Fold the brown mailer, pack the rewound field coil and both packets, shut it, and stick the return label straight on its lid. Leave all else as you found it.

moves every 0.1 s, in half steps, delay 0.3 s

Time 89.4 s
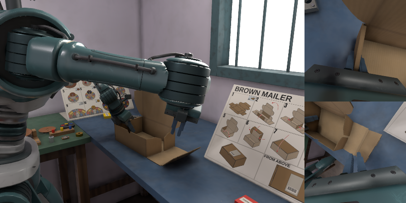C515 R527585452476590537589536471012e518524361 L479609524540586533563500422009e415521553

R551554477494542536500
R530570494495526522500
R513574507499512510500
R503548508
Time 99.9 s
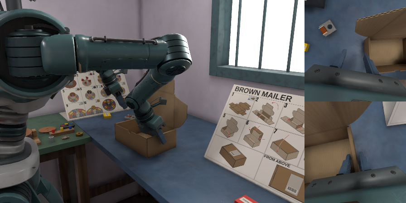C515 R511596476542586531564496423026e518509401 L468580541535592516532504405061e382504557

R558446410495504508540e506448385 L503504606497548514500
R568452407493504511540e496456382 L504534596497544510500
R570462405493506511538e488468383 L506562582498538506500
R570472403493506511500e481480391 L508578564500530502500
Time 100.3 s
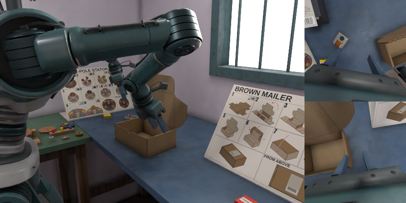C515 R515581462538588529562499422053e520496382 L469576565525597502496503400080e385502557

R571484401493506511500e478512389 L511584539500520500500
R573494399493506511500 L513582517500510500500
R575506397493504511500 L510556503
R573510401495504508500e471530426 L504524500502502498500
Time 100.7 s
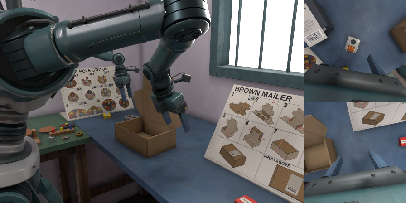C515 R529573441532592523559500420089e516493357 L470589581520598494472500404080e397507557

R571520401493506509500e474536438 L500504502
R569532401493506509500e477530451 L498500500500500500500
R570544403493504509500e484524469
R568550407493504511500e491520483
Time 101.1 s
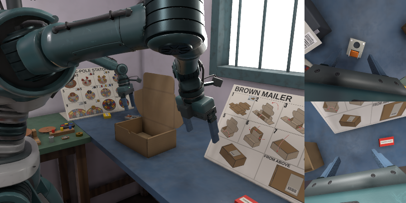C515 R545574419526595519556501417095e510499339 L472599582521598493468500405080e400511557

R561554418495504508500e500522496
R553558430494504506500e507520508
R539564455496502504500
R527568482
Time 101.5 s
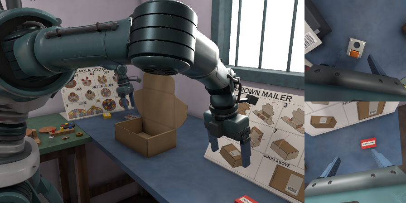C515 R560583399519597513553501415095e508504335 L472599582521598493468500405080e400511557

R514548497
R506520500
hold
hold
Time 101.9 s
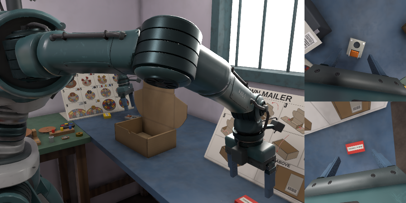C515 R567597391516598511552501415095e510509339 L471599582521598493468500405080e400511557

hold
hold
hold
L498500498
hold
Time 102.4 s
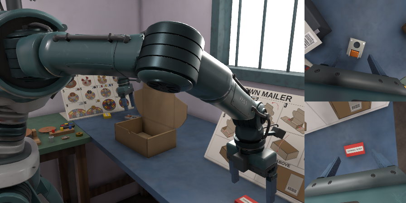C515 R568598391516598511552501415095e511509339 L471599582521598493468500405080e400511557

hold
hold
R502526504 L504524498
R505550508500502500500 L508550495
R507560508 L510560495
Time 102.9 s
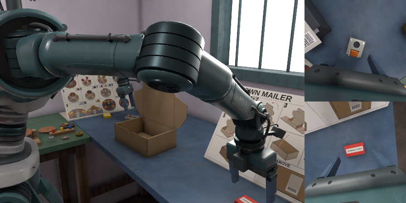C515 R568598391516598511552501415095e511509339 L471599582521598493468500405080e399511557

R509552507 L510552497
R506540504 L508538497
R504526502500500500476e507508518 L504526498500500500473
R502514502 L502514500
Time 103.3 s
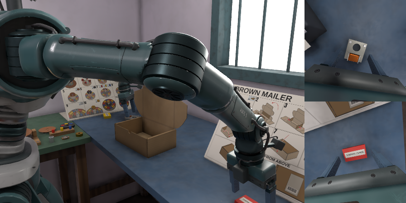C515 R569609393516598511552501414095e513514344 L473609582521598493468500405080e404517556

L502506500
R498504502
hold
hold
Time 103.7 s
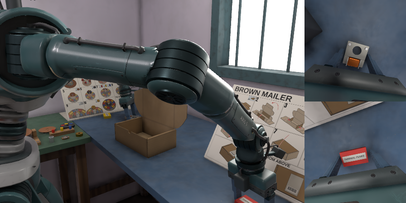C515 R570612392517598510551500414077e514516347 L474613581521598493468500405061e407519555

R498500502 L500498500
R496482502 L498480500
R496458500 L496454502500500500504
R496432496 L494428502
R494418494 L490414503e466452508
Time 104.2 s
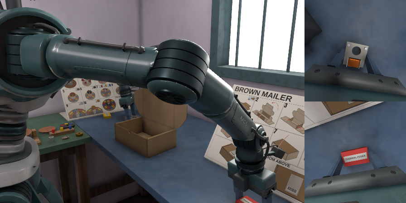C515 R570612393516598510552500414074e514515346 L473613581520598493468500405060e406518555

R494412494 L490408503
R494416494 L492414503
R494448496 L496446502
R498482500 L498480500
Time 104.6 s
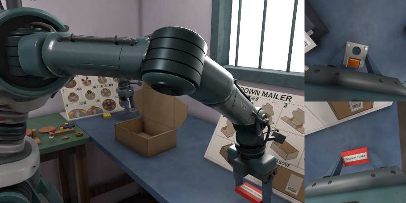C515 R569597392517598511552501414074e511508339 L472598582521598493468500405060e399509557

R500500500
hold
R494498506 L499496492
R469486538500498500500e505486510 L497482454500492502500
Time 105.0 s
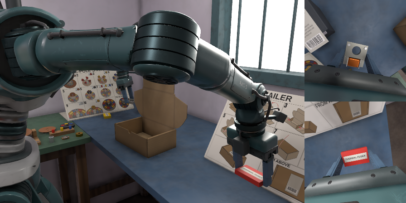C515 R568588392516598511551501414074e509506337 L471588582521598493468500405060e396507557

R441470576500496500500 L494466412500484504500e468474500
R426462593500494500500 L493458390500482504500e462478499
R424462593500494500500 L492456388500482504500e472490500
R426464593500494500500 L492458388500482506500e482492499
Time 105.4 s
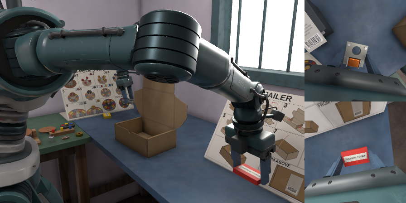C515 R563586397516598511552501415074e510503338 L471586576520598494472500404060e392505557

R426464595502494500500 L492458388500482506500e498482498
R426474591500494502500 L494462388500480504500e512482497
R428478587500496502500 L503460390500476504500
R432490585500496500500 L521468392498468504500
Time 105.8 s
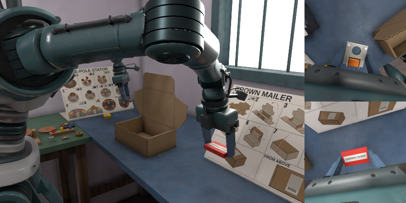C515 R547578418516598511556500417074e514498347 L469577552517599498485500401060e388502557

R435500581500494500500 L541476397498458504500
R435504581502494502500e515494577 L553482398498452502500e609466479
R435506581502496502500e512492581 L558486402500450500500
R435504581502496500500 L550502414500448498500
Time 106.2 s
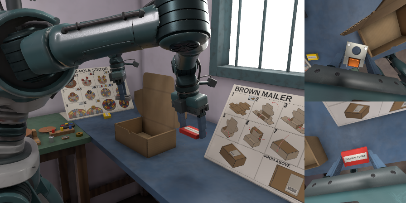C515 R532574436516598511559500419074e518495361 L472570528514599501506500400060e400497556

R437506580500496500500 L538528433502448496500
R437506580500494500500 L522564464503452492500
R441504574e493502581 L507594489505460488500
R461504545e493498551 L496602502505474490500
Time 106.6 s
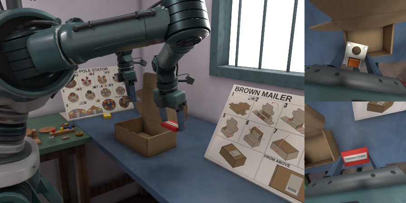C515 R518575454515598513561501421074e520495380 L483570509512599507542501409060e422493549

R485500517 L492596505504486496500
R500500500 L490590507e514548497
L488586507e510546497
R500500500500498500500e500500500 L486576507e506542498
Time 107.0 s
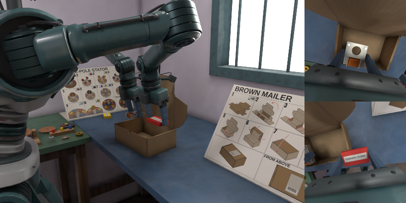C515 R508576466515598513563500422074e518495392 L484589506516598514563500422060e429503547

L488564503e506540496
L492546501e506526496
L496530498500500500510
L500514500500500498509
